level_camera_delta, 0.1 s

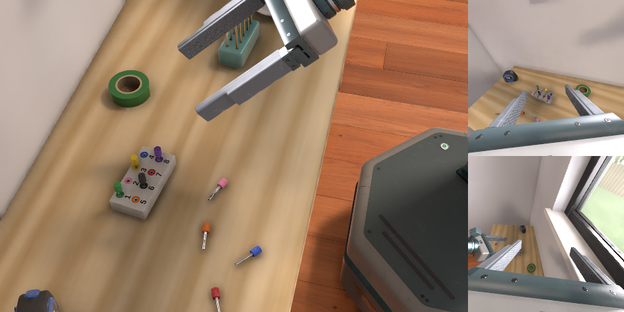R -101 279 798, -55 51 -67, -82 -16 55, 128. L -52 550 564, -81 56 -20, -24 0 97, 100. Camera 710, -1 78 62, 100 2 0

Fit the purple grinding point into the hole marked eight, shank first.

done
